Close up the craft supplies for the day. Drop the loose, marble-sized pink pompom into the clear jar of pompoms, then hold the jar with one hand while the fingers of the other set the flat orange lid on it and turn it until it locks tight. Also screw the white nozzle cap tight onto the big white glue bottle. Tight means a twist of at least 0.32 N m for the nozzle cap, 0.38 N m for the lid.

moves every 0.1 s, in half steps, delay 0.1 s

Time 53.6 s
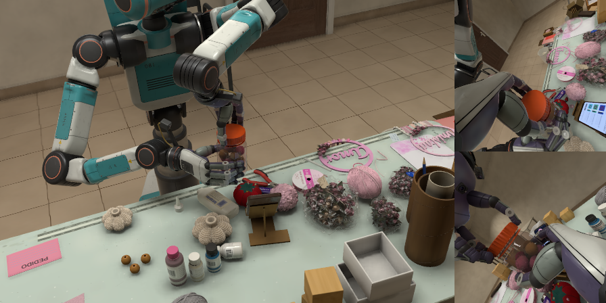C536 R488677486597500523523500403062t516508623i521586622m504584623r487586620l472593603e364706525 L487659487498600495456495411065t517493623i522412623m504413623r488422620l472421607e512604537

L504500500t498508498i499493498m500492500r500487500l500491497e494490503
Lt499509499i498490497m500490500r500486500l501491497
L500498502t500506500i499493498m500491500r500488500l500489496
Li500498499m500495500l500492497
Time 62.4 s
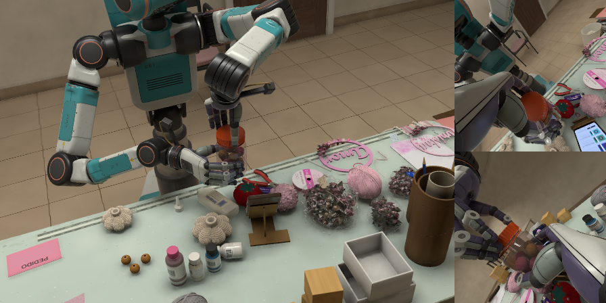C536 R489677486598500520520501402063t515507623i521587622m504583623r487585620l472593603e366709527 L488660487500600493516494401059t511490623i522417623m504415623r487422620l472423607e519612537

Rt501500500i500501500m500502500r500502500l500501499 Lt503469492m501517497r501507499
Rt501500500i500502500m500503500r500502500l500502499 Lt507470492i498522497r501507499
Rt501496500i500505500m500506500r500505500l500504498 Lt510470493m500518497
R500500502t500495499i500506500m500508500r500509500l500507497 Lt510469492m499517497
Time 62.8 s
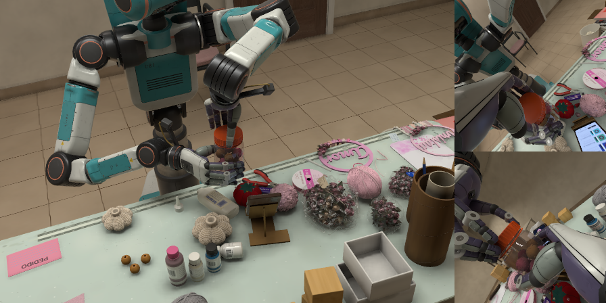C536 R489677486598500521521501402067t515505623i521588622m504585623r487587620l472594602e365708526 L488660487500600494514494401059t503490622i523418623m506414623r488418620l472423607e519612537

Rt500492499i500507499m500509500r500511500 Lt510469492r500507500
Rt500492499i500507499m500510500r500510500l500504498
Rt500492500i500508498m500511500r500510500 L500498500
Rt500494500i500506498 Lt505468491i498524497
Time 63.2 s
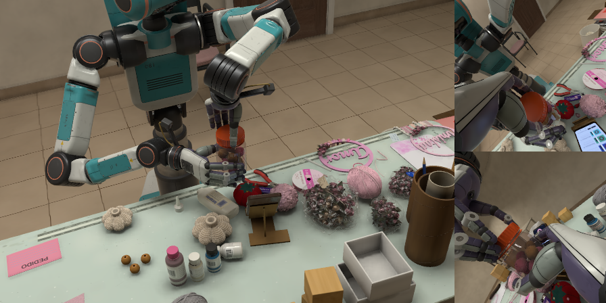C536 R489677486598500521521501402084t515497622i521596621m504596623r487599620l472601599e365708526 L488660487500600494514494401059t511491623i522417623m505415623r488421620l472423607e519612537

hold
Rt500499500
R490498499r500499500
R476498496
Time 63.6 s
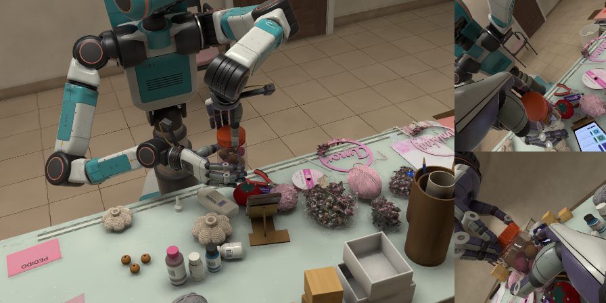C536 R489677486598500522522501402093t515491622i521602619m504604623r487605620l472601599e365708526 L488660487500600494514494401059t514491623i522417623m505415623r488422620l472423607e519612537

R451498491 L502496502500494500500
R428500485498498502500 L508494499502484500500t503467491r500505499
R422498486493494511500 L514490501502468502500
R431492491486490520500 L518486500504450502500e521496514
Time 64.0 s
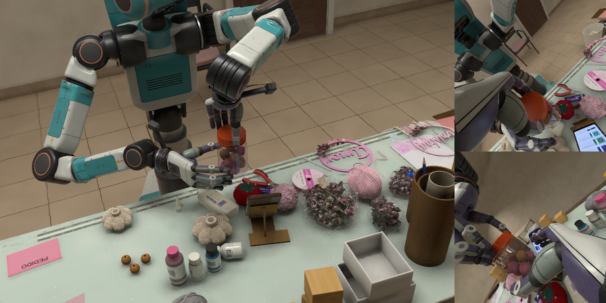C536 R478677484598501522522501402093t515491622i521602619m504604623r487604620l472601599e354703526 L489659487500600495520495402059t514491623i522417623m505415623r488422620l472423607e520612537

R447490497479486532500 L526484499506436501500e530496521
R460490502474484541500 L528484497506430501500e537498524
R464490504470482545500 L532486495504430502500e541498528
R464490506471480547500 L533488493502428502500e548500535
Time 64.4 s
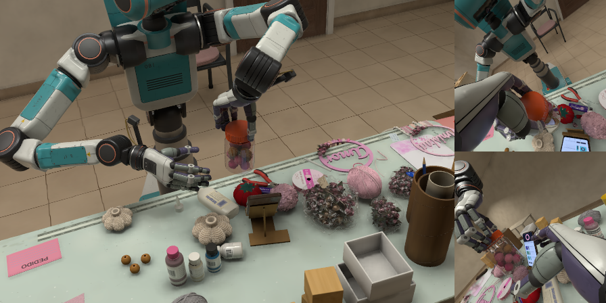C536 R466677483592526529532493405093t515491622i521602619m504604623r487604620l472601599e337678517 L494657487501600499561499420059t515491623i522417623m504416623r488423619l472423607e526612541

R467488507471480549500 L535492490502428502500e552508539
R471488507469480549500l500499500 L539496488502428500500e552514539
R473488509469480547500 L541500484500428500500e555522545
R473490511471480547500 L541502484500428500500e553524543
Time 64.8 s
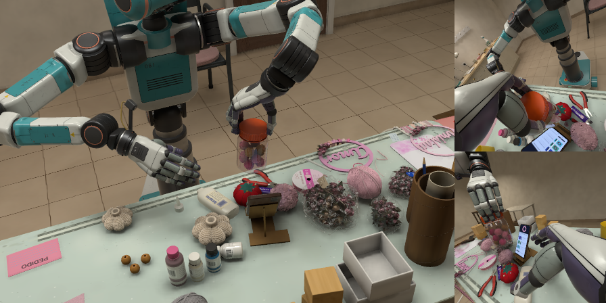C536 R459676484575559531547487412093t515491622i521602619m504604623r487604620l472601599e332655512 L501655485500600501591500457059t515491623i522417623m504416623r488423619l472423607e537613549

R473490511471478547500 L543500484500428500500e547516546
R475492511470478545500 L543500484498428498500
R477496508470476541500 L540500482498428498500
R481500508474472537500 L540500482500428500500
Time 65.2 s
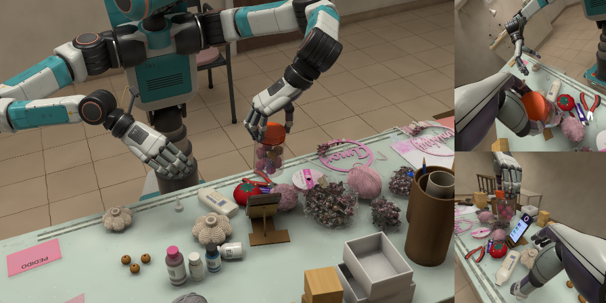C536 R451675486540589522566489426093t515491622i521602619m504604623r487604620l472600599e334646509 L511656480500600501598499518059t515491623i522417623m504416623r488423619l472423607e547617560

R485504510475470533500 L540502476500428500500e518484538
R487508509477466528500 L539508464500428498500e506480521
R491514507482462522500 L535518446502428498500e492480501
R492518505486458518500 L531526427504428498500e473478473
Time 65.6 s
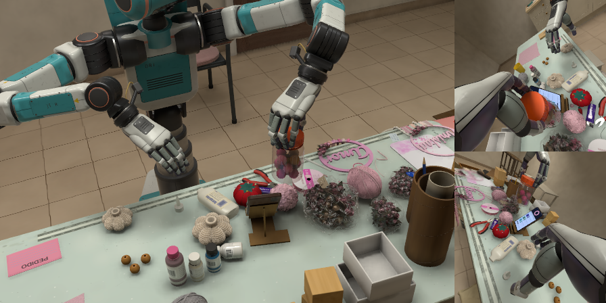C536 R446677488512599509583495445093t515491622i521602619m504604623r487604620l472600599e338642506 L521657475500600501574499567059t515491623i522417623m504416623r488423619l472423607e551614568

R496520504487454511500 L527530413504428498500e459480452
R500524504491450507500 L527532407504428498500
R503528506494446505500 L522544423504440498500e456510438
R507532505498442502500 L515560448502460498500
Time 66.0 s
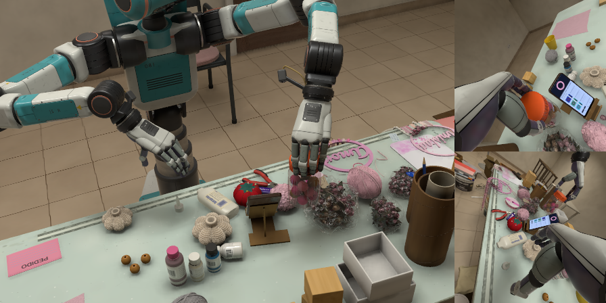C536 R445682488501600502597500477093t515491622i521602619m504604623r487604620l472600599e340643505 L527663457499600505528495596059t515491623i522417623m504416623r488423619l472423607e543610558

R511532505500440500500 L507560473500478498500
R510530503500440498500 L501544490t500467490m500514497r501503500
R506532503500444498500 L498526498500498498500
R506536503500450500500e533518485
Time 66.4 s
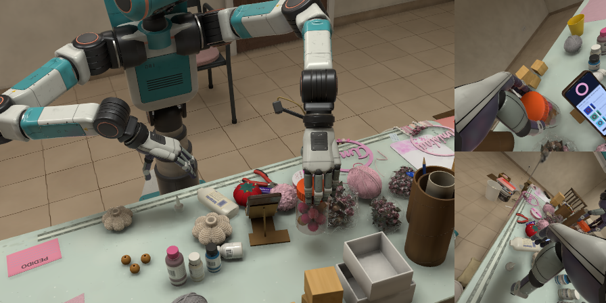C536 R447689489500600501598500522093t515491622i521602619m504604623r487604620l472600599e346648501 L529675449499600506508494600059t515491623i522417623m504416623r488423619l472423607e540615551

R504536504498466500500
R502534502498484500500
R498524500 L498498502
R500510500
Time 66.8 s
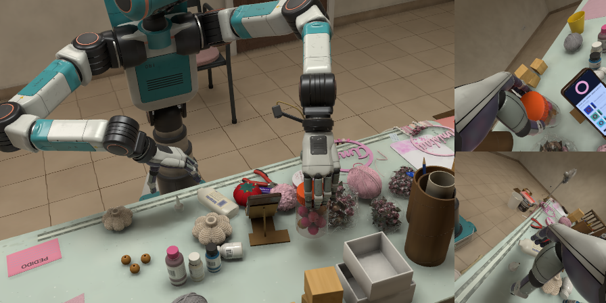C536 R448697490500600501589500546093t515491622i521602619m504604623r487604620l472600599e351652499 L529676449500600506508494600059t515490623i522417623m504415623r488422620l472423607e539615551

hold
hold
Rl500497502
Rl500498502
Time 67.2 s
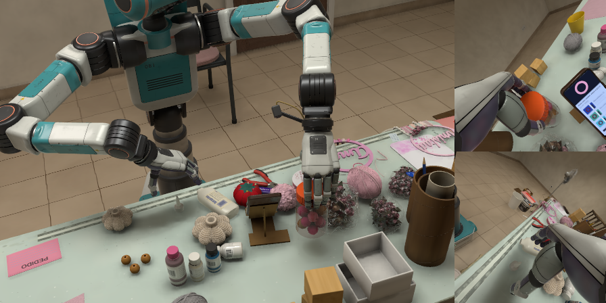C536 R448698490500600501589500546093t515491622i521602619m504604623r487604620l472600599e351653499 L529676449500600506508494600059t515490623i522417623m504415623r488422620l472423607e539615551

Ri501501500m501500500r500491502l500497502
Rt500499500i502501500m502501500r500468500l501484505
Ri503501500r502440482l505455499
Rm502501500r504439460l509441479
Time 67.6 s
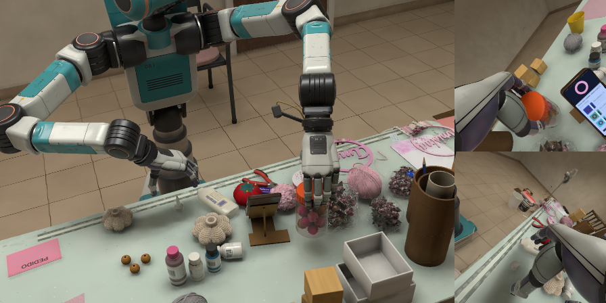C536 R448698490500600501589500546093t515491622i522603619m505604623r487583622l472589604e351653499 L529676449500600506508494600059t515490623i522417623m504415623r488422620l472423607e539615551

Rr503461460l509453467
Rr501487478l505479475
Rr501498494l502495486
Rr500499496l502498494
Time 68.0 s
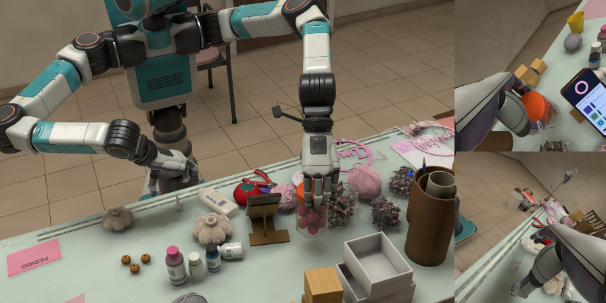C536 R448698490500600501589500546093t515490622i524603619m506605623r491532582l480534576e351653499 L529676449500600506508494600059t515490623i522417623m504415623r488422620l472423607e539615551

R500502500t500504500i500497501m500497499l502499496 L500506502
R500508500t500507500i500494502m500493499 L500516502
R500512500t500510500i500491503m500490500 L500526502500498500500e508518503
R500514498t500511500i500490503m500489500 L498530502e508520501
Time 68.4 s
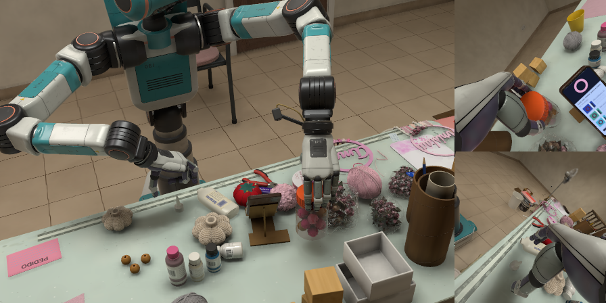C536 R448699489499600501589500546089t515495622i524599621m506600623r491531579l482532571e351654499 L529679449500600506508494600059t515490623i522417623m504415623r488422620l472423607e540616551

R500514500500498498500t500511500i500489502m500489500 L498530504498498500500
R500514500t500511500i500489501m500489500 L498530502i498526497m501515498
R502514498t500510500i500489501m500489500 L502528502
R502514498498498500500i500495500m500495500 L502520502
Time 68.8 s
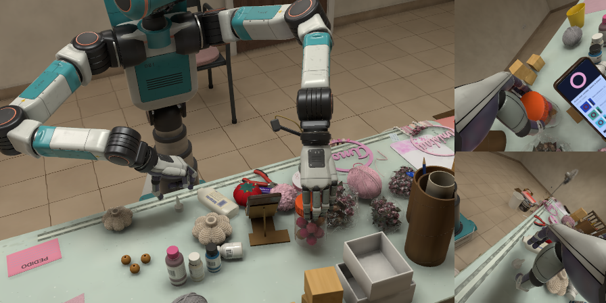C536 R448703489500600501588499547062t515508622i524585623m506586623r491531579l482532571e351655500 L529686450500600505506495600059t515490623i521416623m504415623r488422620l472423607e541620551

R500522500t500506500i500496500m500495500 L500514502
R498532500i500499500m500497500 L500512502
R498540500t500499500i500497500m500497500 L500510500
R498540500t499500500i500498500 L498508500
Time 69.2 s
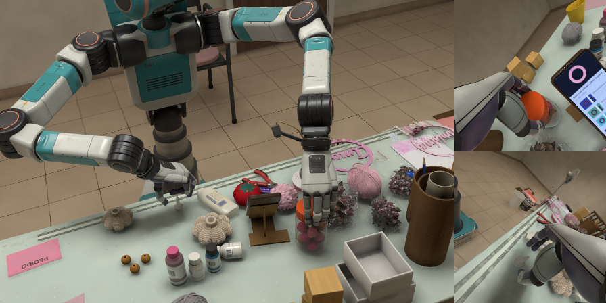C536 R448708489500600500588500548050t515515622i524580623m506580623r491531579l482532571e352657500 L529689450500600505506495600059t515490623i521416623m504415623r488422620l472423607e542622551

R498536500t500501500i499500500m500497500r500500498 L496504500
R500526500t501516497i499494500m500491498r500499496l501499497
R500514502t500502500i500499500m500501500r500500499l501500500
R500504502t500508498i500495499m500497499r500499498l501500499 L500498502500498502500
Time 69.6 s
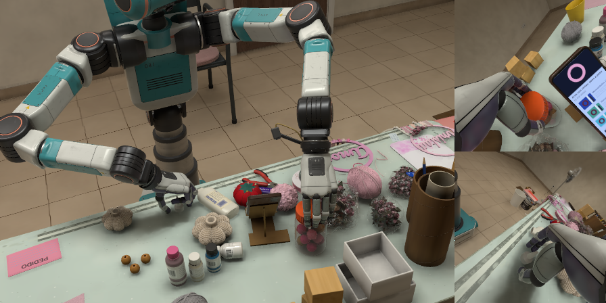C536 R448716488500600500588500548038t516522621i523577623m506574622r491531577l482532569e352661501 L529691450500600505506495600059t515490623i521416623m504415623r488422620l472423607e542623550

Rt499493501i501503500m500505501r500500501l500501502
L500498500500500500500
Lt499468491
Ri500501500
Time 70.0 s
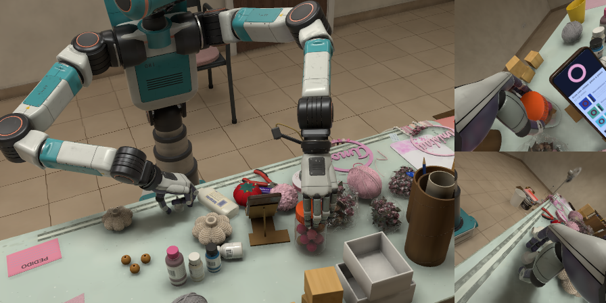C536 R448716489500600500588500548045t515518622i524578623m506578623r491531578l482532570e352661501 L529691450499600505506495600059t515490623i521416623m504415623r488422620l472423607e542623550

Rt500498500
hold
L502498500
hold
hold
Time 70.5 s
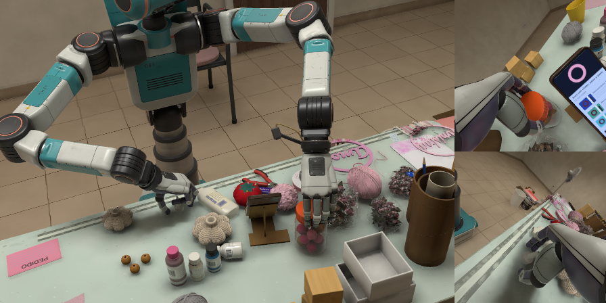C536 R448716489500600500588500548047t515516622i524579623m506579623r491531579l482532570e352661501 L529691450499600505506495600059t514490623i521416623m504415623r488422620l472423607e542623550

Ri500499500m500499500 Lt500469491i499525497r500504500
Rt500504500i500496500m500496500 Lt500485497i499512499m501507499r500502500
Rt500505500i500495500m500495500 Lt500501500i499500500m500499500r501500500
Rt500504500i500494500m500495500 Li500499500r500499500l500499500
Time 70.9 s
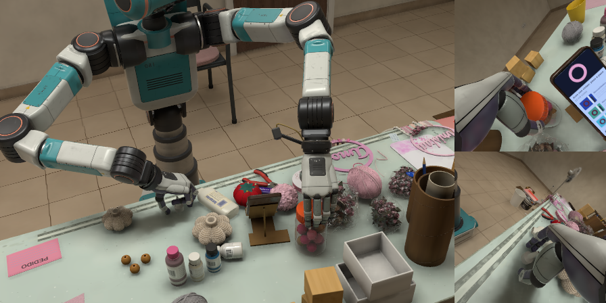C536 R448716489500600500588500548044t515518622i524576623m506576623r491531579l482532570e352661501 L529691449499600505506495600060t515490623i521416623m504414623r487421620l472423607e542623550

Rt500504500i500493500m500495500 Lr500499500
Ri500493500m500495500 Lt499500500i500499500m500499500r500499500l500498500
Rt500504500i500493500m500495500 L500498502t500501500m500499500r500498500l500498500
Rt500504500i500493500m500495500 L498500500t500505499i500495500m500495500r500494500l500494499
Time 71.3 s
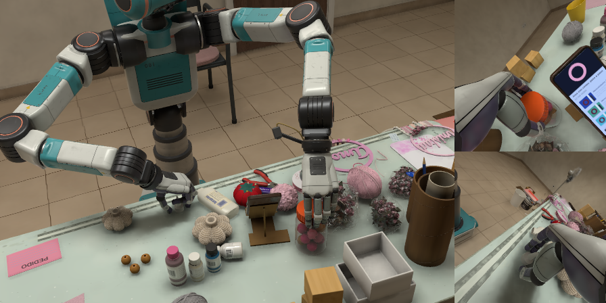C536 R448716489500600500588500548032t515522622i524568623m506570623r491531579l482532570e352661501 L529691450499600505506495600065t514493623i521414623m504413623r488420620l472422607e542623551

Rt500505500i500493499m500495500 L498498498t501507499i500493500m500492500r500488500l500489497
Rt500505500i500494499m500495500 Lt501508499i500491499m500490500r500486499l500485495
Rt500505500i500496499m500495500 Lt500508499i500491498m500490499r500487499l501489496
Rt500505500m500495500 Lt500508500i500491498m500490500r500492500l501492496
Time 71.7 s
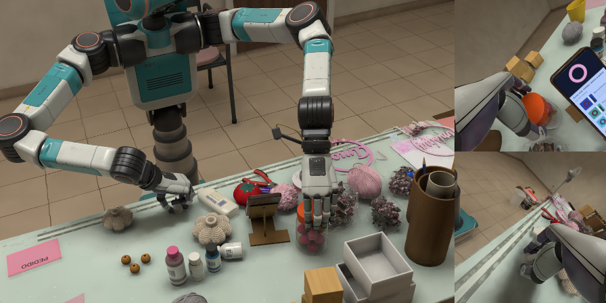C536 R448716488500600500588500548021t515526622i524561622m506564623r491531579l482532570e352661501 L529691449499600505506495600081t515500622i521406622m504403623r488407620l472409603e541623550

Rt500502500i500502501m500499500 L500500504t500507500m500493500r500492500l500492496
Rt500509497i499499500m500497498r500500498l501500499 Lt500504500l499494497
Rt501515495i498495499m500493497r500499496l501499496 L502498502m500500499r500496500
Rt501516494i498493498m500491496l502499496 Lm500502500
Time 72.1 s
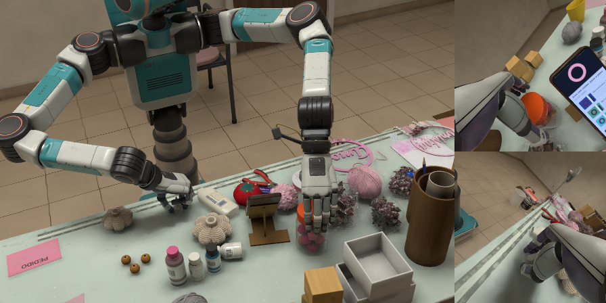C536 R448716489500600500588500548019t515528622i524561623m506563623r491531578l482532570e352661501 L529691450499600505506495600093t515508622i521398620m504395623r487397619l472400599e542623550

Rt501514495i499493498r500499496l502499496
R500492500t501516495i499492498m499489496r500499496l502500496 L500488500m500501500
R500478500r500499496l501499496 L500472500
R500452500i499492498r500499496l501499496e497474494 L498446504
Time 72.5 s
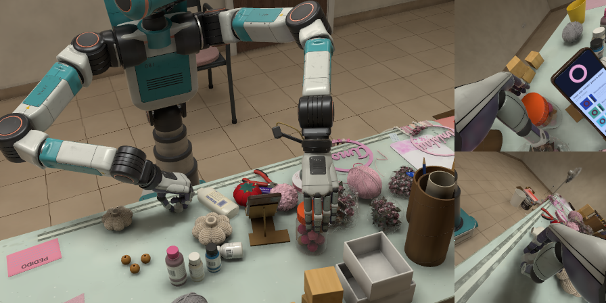C536 R448715488500600500588500548017t515529622i523560622m506563623r491530574l483531564e352661501 L529689449499600505506495600093t515508622i521398620m504397623r487396620l472400599e542623550

R498426500500498500500t501517495r500499496l501499496e497462492 L497420508500502500500e500462516
R494412497500488500500t501518494r500499496e503462492 L491416529498508500500e511456533
R487412489500474500500m500489495r500499496l500500498e511466489 L481432556496518500500e532462555
R480418484500460500500r500499496l500500498 L472456581496526500500e544474574
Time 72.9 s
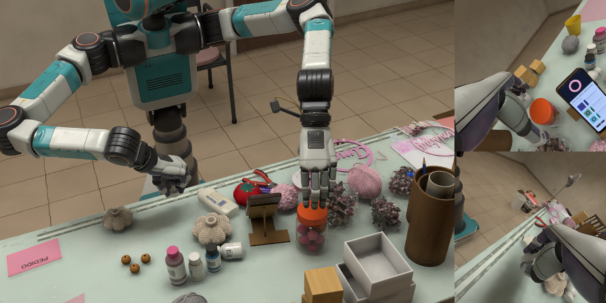C536 R447699488500600500585500553017t515529622i524559622m506562623r492529569l484530559e352654499 L528674454499600504510496599093t515508622i521398620m504397623r487396620l472400599e543615555

R474422479500450500500 L461476594496532500500e548488582
R469424475500446502500r500500496l500501499 L445490592496534500500e541498570
R469426475500444502500 L430502579496536500500e527502550
R469426475500442500500 L412516565498536500500e512504521
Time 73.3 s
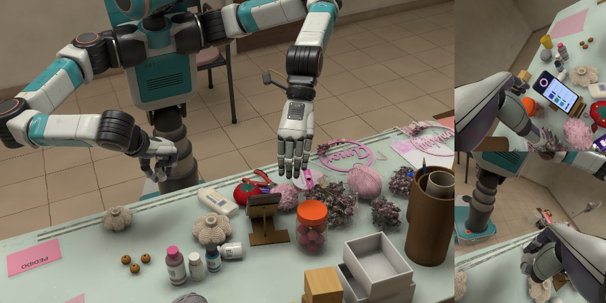C536 R441682483500600500559500581017t515529622i524559622m507562623r492528566l483531557e357648496 L518669473500600500533500594093t515508622i521398620m504397623r487396620l472400599e552612571

R467426475500442500500 L399524554502536500500e504506504
R472428477500446502500e545454487 L396526549502536502500e495502486
R476434478500448502500e541444492 L398530548502534502500
R480448482498458502500e532436497 L398528548500534502500
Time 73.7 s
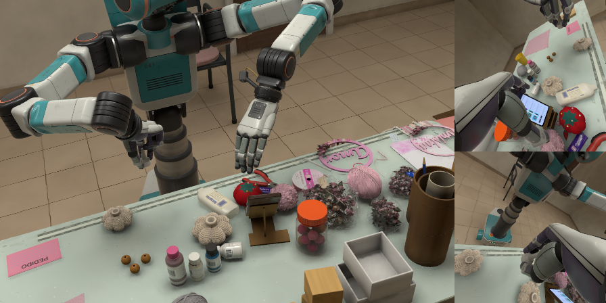C536 R434666477501600500521499598017t515529622i524559622m507562623r492528565l483531557e366639493 L496674484500600500558500582093t515508622i521398620m504397623r487396620l472400599e553612573

R487466487498472502500e517438504 L400530544500532500500
R491482493500486502500e507460505 L411544531500526500500
Re500480504 L429562513500516502500
L450562501
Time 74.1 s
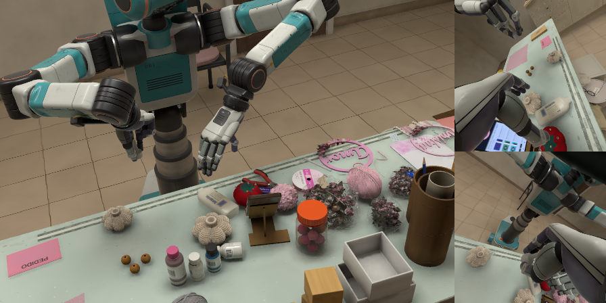C536 R432659475500600500503500600017t515529622i524559622m507562623r492528565l483531557e371627493 L478681492501600499573500569093t515508622i521398620m504397623r487396620l472400599e549612566

L469548495500502500500
L486526497
L496508498
L500500500
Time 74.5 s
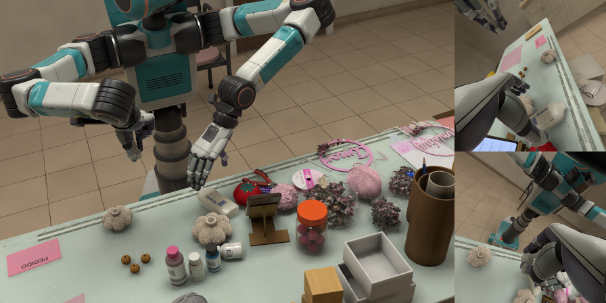C536 R431660475500600500503500600017t515529622i524559622m507562623r492528565l483531557e371627493 L470692492500600500575500566093t515508622i521398620m504397623r487396620l472400599e545615558

hold
Lm500501500
L500506502t500496500i500503501m500504500r500503500l500503501
L500518502t500493500i500507502m500507500r500507500l500505503
L500532502t500490500i500509502m500505500r500510500l500507503
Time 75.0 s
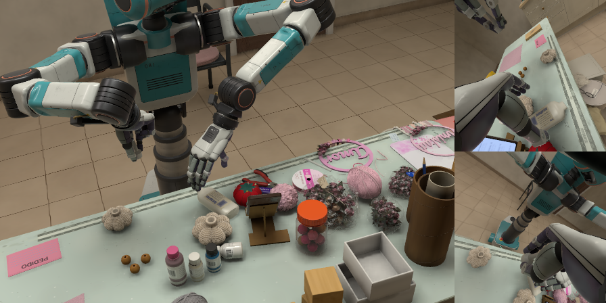C536 R431660475500600500503500600017t515529622i524559622m507562623r492528565l483531557e371627493 L470693492500600500575500566093t515507622i521399620m504398623r487397620l472400599e545615558

L500546502t500495500i500504501m500505500r500504500
L498556502t500495500i500502501m500505500r500504500l500501500
L498556502t500499500i500503501m500501500r500503500
L500552502t500494500i500506501m500501500l500501501e503542490
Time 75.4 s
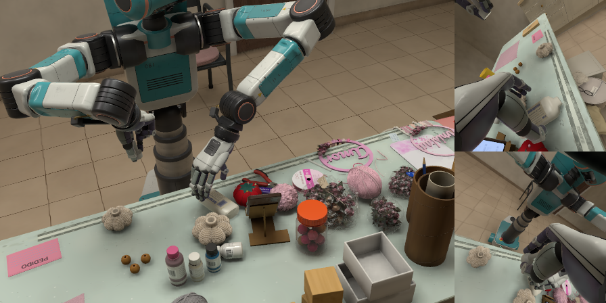C536 R432660475500600500503500600017t515529622i524559622m507562623r492528565l483531557e371627494 L470702492500600500575500566078t515499622i521406622m504405623r488405620l472407602e545619555

R500498500 L500546500t500499500i500499500m500502500r500500499l500495498e507546493
R500498500 L500536500t500498500i500501500m500502500r500501500l500497499e501534492
L500526500t500501500i500499500m500502500l501503501e499520494
R498498500 L498514500r500501500e498504496
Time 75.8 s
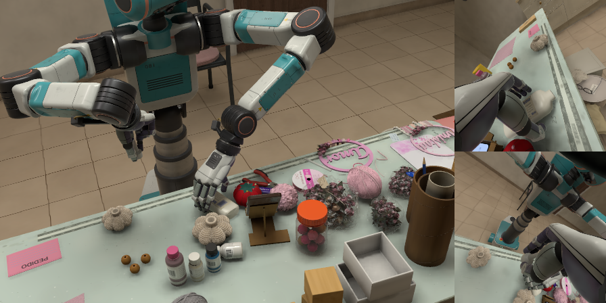C536 R432660475500600500503500600017t515529622i524559622m507562623r492528565l483531557e371627494 L470713492500600500575500566072t515496622i521409622m504408623r488407619l471403601e545628553

Le498498498
R500500502 L500500502
hold
Lr500501500l500498499
Lt500497500i500504501m500504500r500504500
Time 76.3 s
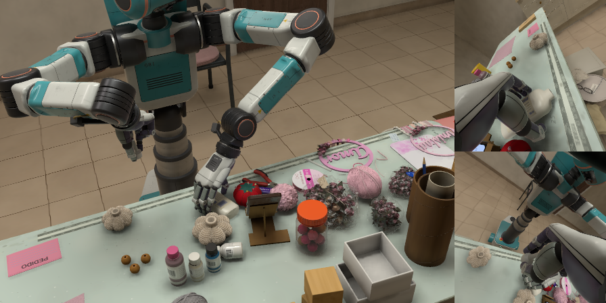C536 R431660475500600500503500600017t515529622i524559622m507562623r492528565l483531557e371626494 L470715492500600500575500566073t515496622i521409622m504408623r488408619l472408603e545628552

Lt500494500i500507501m500507500r500507500l500501501
Lt500491500i500510500m500510500r500510500l500503502
Lt500490500i500511500m500511500r500511500l500504502
Rm499488495r500501498 Lt500492500i500509500m500511500r500511500l500506502
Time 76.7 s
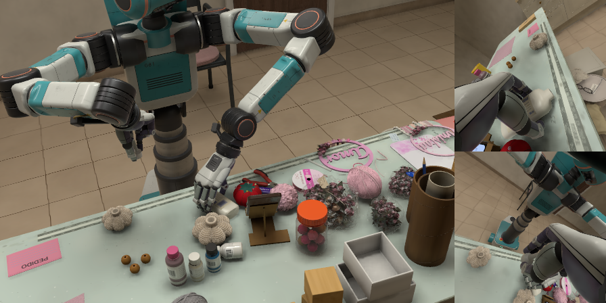C536 R431659475500600500503500600017t515529622i524559622m507562623r492528565l483531557e371626494 L470715492500600500575500566057t515489622i521418623m504417623r488417619l472409604e545628552

Lt500494500i500509500m500511500r500511500l500508502
Lt500499500i500503500m500501500r500501500l500509503
Lt501484497i500507499m500501499r500501500l500510502
Lt502470492i499512498m500503498r500503499
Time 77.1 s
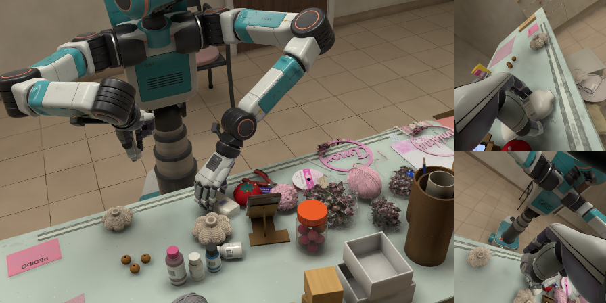C536 R431659475500600500503500600017t515529622i524559622m507562623r492529565l483531557e371626494 L470715492500600500575500566051t515489623i521424623m504423623r487424620l472418606e545628552

Lt502468492i499515498m500507498
L500490500t502468490i499522496m500513497l500502501
L500474500m500514497l500505501
L500448500500500502500t501469490
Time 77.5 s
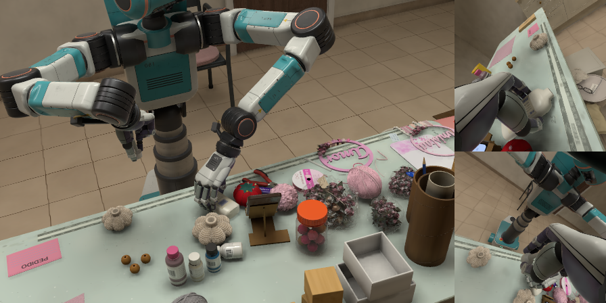C536 R432659475500600500503500600017t515529622i524559622m507562623r492529565l483531557e371626494 L470713492500600500575500566046t516484622i520423623m504423623r487423619l472424607e545628553

L500420500500498504500
L502418500503492514500
L504436500509486525500t500469490m501512497l501498500
L506458497514480537500
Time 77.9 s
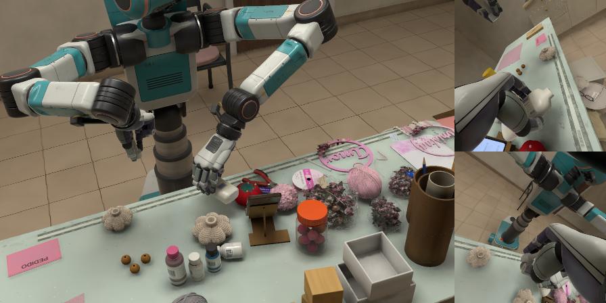C536 R431659475500600500503500600017t515529622i524559622m507562623r492529565l483531557e371626494 L470698492492600502572504569046t517484622i520423623m503423623r487424619l472428608e548623558

L506472497515476547500
L506478497515472551500t499468490
R500498500 L508480497515472551500
R500500500 L508482499515472551500
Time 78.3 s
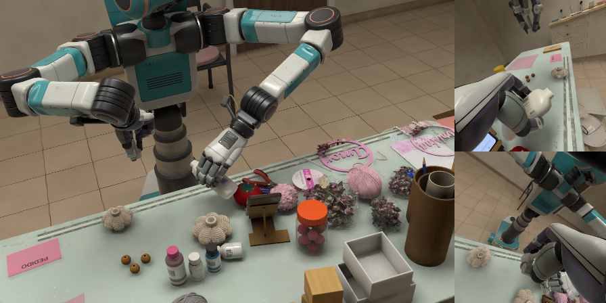C536 R431659475500600500503500600017t515529622i524559622m507562623r492529565l483531557e370626494 L470692491458590508554518583046t516485622i520423623m504423623r487424619l473426608e555633566

L506482499515472551500e522558540
L504482500517472551500e518558538
R500498500 L504484500517474551500e514562539
R507494505500494500500 L502484502515474551500e508566537
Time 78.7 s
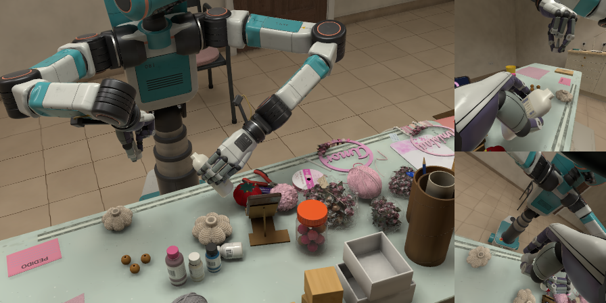C536 R431660475500600500503500600017t515529622i524559622m507562623r492529565l483531557e371627493 L470687491425566505526522594046t515484622i520423623m504423623r487423619l473426608e560646574

R517492510500486500500e520482500 L500484502515472551500e504574540
R540486520498472500500e542458502 L500486502515472553500e498584542
R563480530498458500500e573434507 L500486502515472553500e490586541
R580474536500446500500e596418519 L500484502515474549500t499469490l500501500e486578540
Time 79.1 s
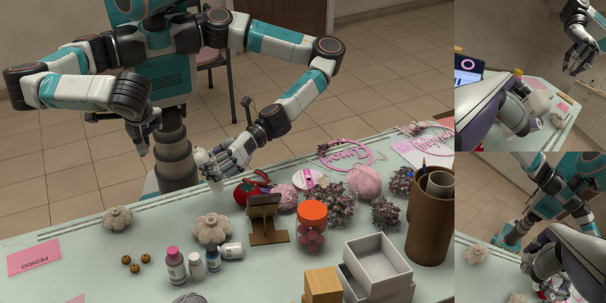C536 R438657478500600500487500599017t515529622i524559622m507562623r492529565l483531557e376622493 L470683490406533493498516599046t515484622i520423623m504423623r487423619l473426608e561662583

R584472540500442500500e610412531 L498484504515476547500
R580478538500444500500e609422541 L498488502512480539500
R574486535500450498500e603438544 L498492502509486525500l500502500
R563502526500462498500e582468534 L498496502503492514500
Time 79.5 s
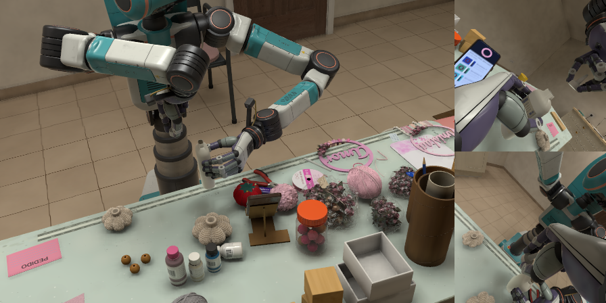C536 R456653486499600500447500585017t515529622i524559622m507562623r492529565l483531557e399605500 L470679490402503479479502598046t514484622i520423623m504423623r487423619l473426608e558676590

R548516521498474498500e558498514 L498496500501496506500l500503500
R536524515500482500500e539514504
R527524509500488500500e528516501 L498498500
R517516506e516510500 Lt501469490l499503500
